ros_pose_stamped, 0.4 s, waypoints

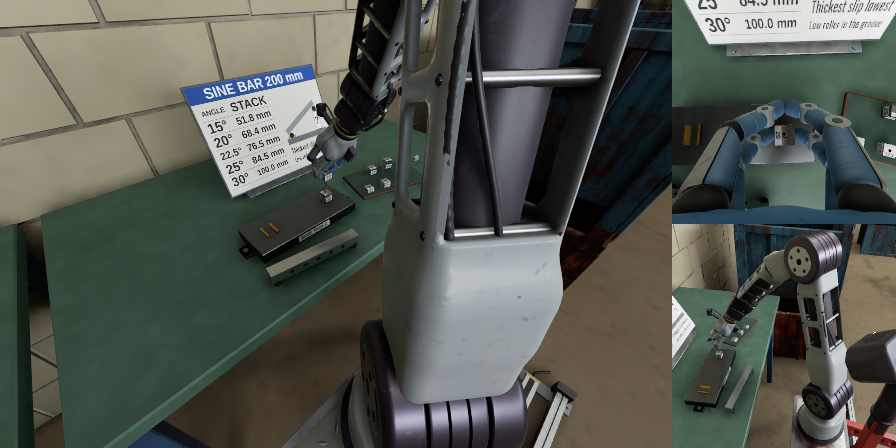R 762 -249 134, 56 -1 -83, -1 -100 1, 0, tips 18 -6 146, 18 7 146, -18 19 146, -18 -18 146. Camera 285 134 480, 55 -50 -67, -67 -74 0
pose: {position: {x: 0.7622, y: -0.2493, z: 0.1336}, orientation: {x: 0.956, y: -0.002, z: 0.293, w: 0.004}}
gripper: {position: 0.0000}
thumb: {thumb_x: 0.0184, thumb_y: -0.0057, thumb_z: 0.1462}
index: {index_x: 0.0184, index_y: 0.0074, index_z: 0.1460}
middle: {middle_x: -0.0184, middle_y: 0.0186, middle_z: 0.1462}
ring: {ring_x: -0.0184, ring_y: -0.0179, ring_z: 0.1464}

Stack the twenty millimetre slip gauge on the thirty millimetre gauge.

pose: {position: {x: 0.7626, y: -0.2488, z: 0.1240}, orientation: {x: 0.956, y: -0.002, z: 0.293, w: 0.004}}
thumb: {thumb_x: 0.0184, thumb_y: -0.0036, thumb_z: 0.1454}
index: {index_x: 0.0184, index_y: 0.0045, index_z: 0.1446}
middle: {middle_x: -0.0184, middle_y: 0.0138, middle_z: 0.1448}
ring: {ring_x: -0.0184, ring_y: -0.0130, ring_z: 0.1450}
